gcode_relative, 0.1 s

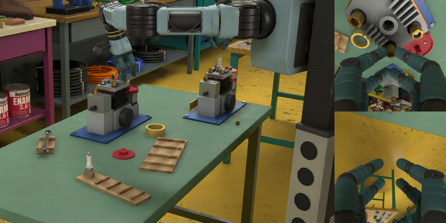R 548 -247 220, 16 -25 -96, 84 54 0, 19, tips 19 -18 131, 19 17 131, -19 17 131, -19 -17 131. L 508 279 184, -12 -26 -96, 92 -40 0, 8, tips 19 13 130, 19 -11 131, -19 -7 128, -19 5 128. Base. Camera -837 1414 648, 67 -67 -32, -69 -72 3

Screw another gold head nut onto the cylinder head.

T1 G91 G1 X0.0 Y0.0 Z0.0 A0.0 B0.0 C0.0 S18.4
T2 G91 G1 X-2.4 Y2.9 Z0.0 A0.0 B0.1 C-12.1 S0.0
